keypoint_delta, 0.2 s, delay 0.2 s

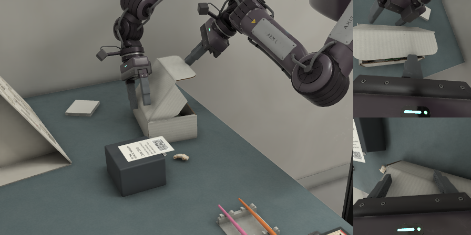R -118 524 1139, 13 88 -46, -44 47 76, 90. L 24 429 1215, -68 72 16, -5 -27 96, 0. Base. Camera 614, -1 45 89, 100 3 0

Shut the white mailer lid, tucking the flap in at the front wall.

R508499505516503512486494484 L522545505479478494477477494 B500500500
